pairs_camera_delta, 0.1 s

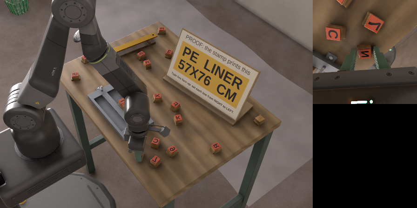R -56 164 1304, 0 65 76, -15 75 -65, 38. Base. Camera 1114, 0 -66 -75

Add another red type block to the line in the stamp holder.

position x=+0 y=+0 z=+0 grip=-25 | base forward=+0 left=+0 turn_left=+0.0
